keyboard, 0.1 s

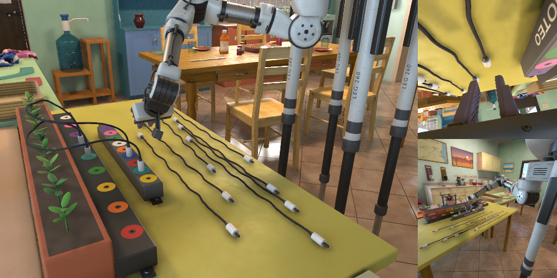R -196 369 1013, -38 64 67, -87 0 -49, 24. Base. Camera 434, 0 38 92, 100 -1 0

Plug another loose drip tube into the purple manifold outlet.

> a5 f10 w8
